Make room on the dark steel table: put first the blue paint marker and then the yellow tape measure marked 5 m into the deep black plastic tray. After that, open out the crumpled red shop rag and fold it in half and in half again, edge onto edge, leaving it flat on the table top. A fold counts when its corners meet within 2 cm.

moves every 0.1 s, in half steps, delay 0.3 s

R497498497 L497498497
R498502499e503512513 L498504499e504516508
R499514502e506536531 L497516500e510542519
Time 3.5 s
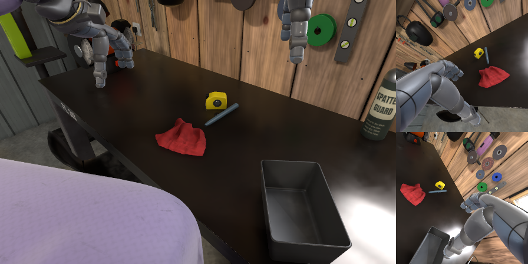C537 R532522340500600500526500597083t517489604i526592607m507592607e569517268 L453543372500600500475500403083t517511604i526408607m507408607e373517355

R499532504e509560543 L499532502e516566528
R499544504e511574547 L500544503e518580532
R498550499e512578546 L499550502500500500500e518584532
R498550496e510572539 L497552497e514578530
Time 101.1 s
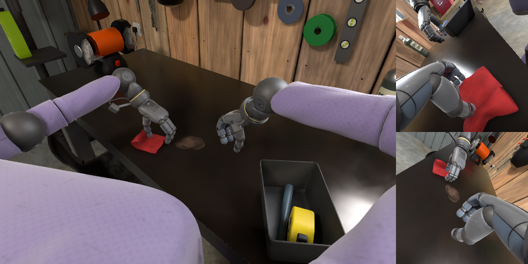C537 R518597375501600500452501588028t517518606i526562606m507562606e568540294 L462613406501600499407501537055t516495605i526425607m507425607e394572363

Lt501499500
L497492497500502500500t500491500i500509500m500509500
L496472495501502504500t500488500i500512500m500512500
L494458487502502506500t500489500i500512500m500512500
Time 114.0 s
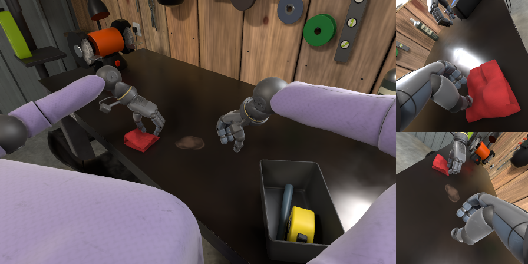C537 R517597376501600500452501588028t517518606i526562606m507562606e568539294 L454610414499600509401497517026t518479605i526437606m507437606e383573364

L496480493
hold
hold
L493480492496508499500
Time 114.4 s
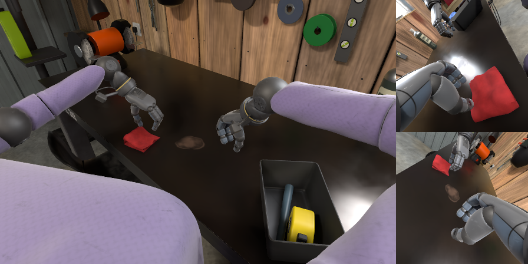C537 R518597376501600500452501588028t517518606i526562606m507562606e568539294 L453605413500600503404500527039t517487606i526432607m507432607e386569364

L489466487493514498500
L492472490495510498500
hold
hold
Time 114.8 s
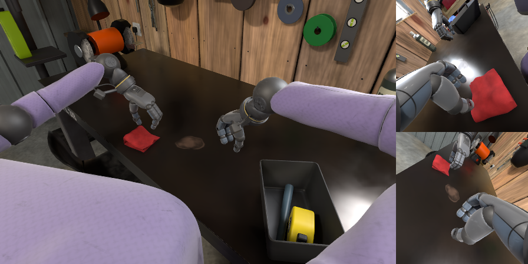C537 R517597376501600500452501588028t517518606i526562606m507562606e568539294 L453602412501600501405500530040t517488606i526432607m507432607e387569364

hold
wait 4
L489502480502502506500t500494500i500505500m500505500
L484508465504504511500
L479510458507506515500t500494500i500505500m500505500
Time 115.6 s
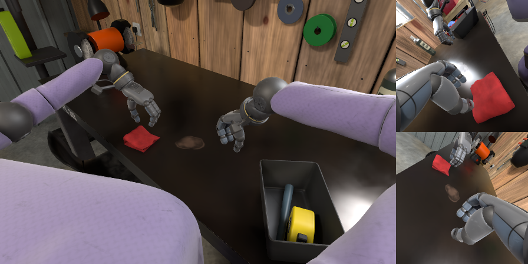C537 R517597376501600500452501588028t517518606i526562606m507562606e568539294 L452600411502600499406502533040t517488606i526432607m507432607e388567365

L479510457507506514500t500495500i500505500m500505500
L482516460505504513500t500499500i500502500m500502500
L487522468504504511500t500497499i500503499m500502499
L491526480503502508500t500498500i500502500m500502500
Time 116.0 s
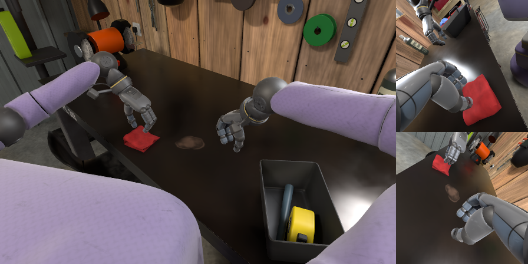C537 R517597376501600500452501588028t517518606i526562606m507562606e568539294 L449602405493600503407492536029t517482606i526437607m507437607e382570365

L494526489t500496499i500503499
L496526495t501492499i500506499m500503500
L497524497t500501500i500499500m500499500
L499514496t500502500i500499500m500499500
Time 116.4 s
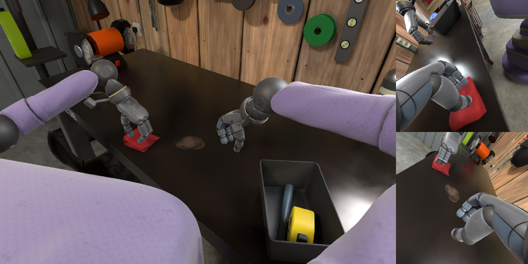C537 R518597376501600500452501588028t517518606i526562606m507562606e568539294 L446608399486599506409485538023t517479605i526441606m507441606e377573364

hold
hold
hold
Lt500500501i500499501m500499501
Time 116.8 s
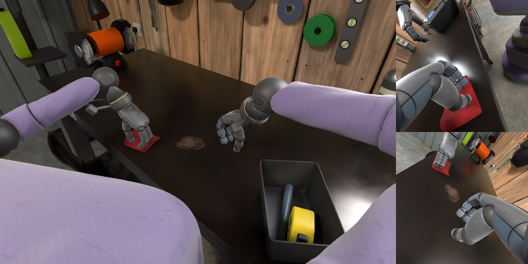C537 R517597375501600500452501588028t517518606i526562606m507562606e568539294 L446612399486599506409485538022t517479606i526441606m507441606e376576363

L497502499
L497504499
L497504499
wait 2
Lm500498501
L496506499t500512500i500485500m500485500
L494506502497500499500t500517499i500476499m500477499
L492506503497500497500t500516500i500475499m500475499
L492506501497500497500t500513499i500479498m500479498
L492506501499500496500t500512499i500484498
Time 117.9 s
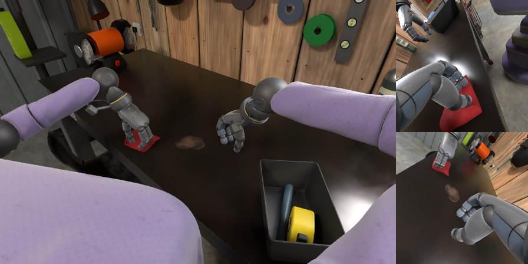C537 R517597375501600500452501588028t517518606i526562606m507562606e568539294 L446612399487599506409486538030t517482606i526437606m507437606e376576363

L492506501499500496500t500516499m500487499
L492506501497500497500t500518500i500490500
L490504501497500497500t500516499i500495500m500495500
L491504499499500496500t500495500i500505502m500504502
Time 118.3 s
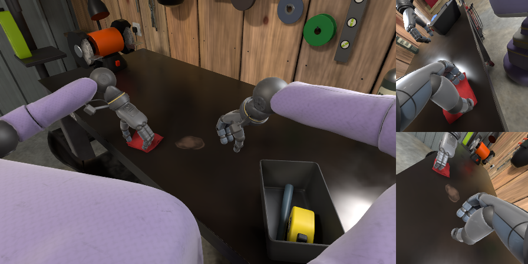C537 R517597376501600500452501588028t517518606i526562606m507562606e568539294 L445612400491599504408490538049t517486605i526421605m507421605e375577363

L491504499499500496500t500484500i500512502m500510502
L490504501499500496500t500494501i500509502m500509502
L490506501499500496500i500507501m500507501
L490508501497500499500t500501500i500502500m500501500
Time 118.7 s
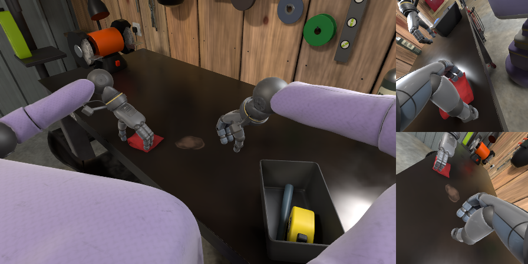C537 R517597375501600500452501588028t517518606i526562606m507562606e568539294 L444613400495600502408495538070t517499605i526414605m507414605e374579362

L488506502497500499500t500494500i500505500m500502500
L490506501499498496500t500488499i500508500m500504500
L492506501499498496500t501487499i500510500m500505500
L495506498t500492499m500505500
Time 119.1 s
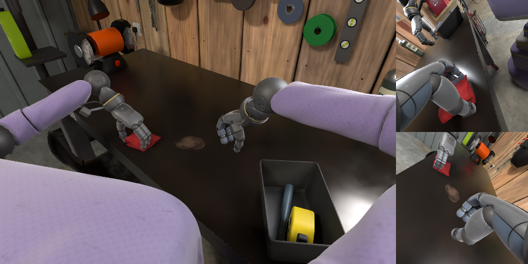C537 R517597375501600500452501588028t517518606i526562606m507562606e568539294 L443613401499600500408499539058t517494606i526420606m507420606e373579362

Li500507500m500504500
L496506499m500503500
Lt500501500
Li500503500m500502500
